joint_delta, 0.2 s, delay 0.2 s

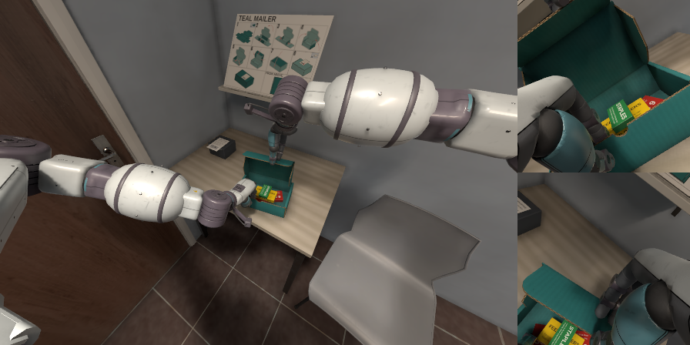R joints 119 21 -94 104 66 -79 87, 691 120 1030, -17 8 -98, 99 2 -17, 19, tips 21 38 153, 30 77 154, 6 77 155. L joints 98 62 -110 131 -1 -63 97, 616 192 841, 33 -3 -94, -94 9 -33, 0, tips 21 -48 153, 29 -65 155, 5 -66 153. Torso joints 462. Base. Head 18 44. Camera 203 25 1425, 69 22 -69, 30 -95 0

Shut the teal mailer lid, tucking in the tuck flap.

R496502443595281481641499t500501500i500500501m500500500 L495498498495494502504500t505470487i500522490m501510494 T501
